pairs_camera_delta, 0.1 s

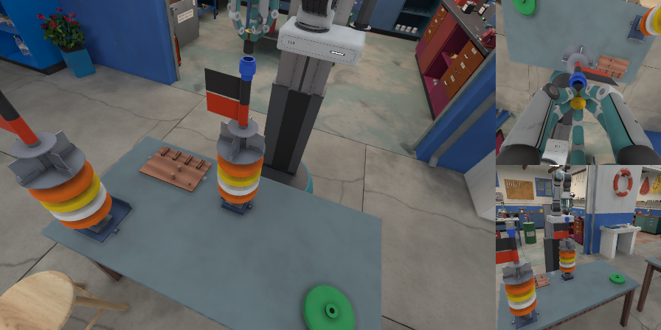R 5 -312 535, -9 67 74, -44 -69 57, 20, tips 0 -18 147, 17 -6 146, 10 15 147, -11 14 147, -18 -6 147. Base. Camera 913, 8 -67 -74

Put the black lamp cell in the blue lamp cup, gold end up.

position x=+0 y=+1 z=+3 grip=-15 thumb thumb_x=+0 thumb_y=+9 thumb_z=-5 index index_x=-12 index_y=+5 index_z=-6 middle middle_x=-8 middle_y=-11 middle_z=-7 ring ring_x=+8 ring_y=-11 ring_z=-7 little little_x=+12 little_y=+3 little_z=-6 | base forward=+0 left=+0 turn_left=+0.0
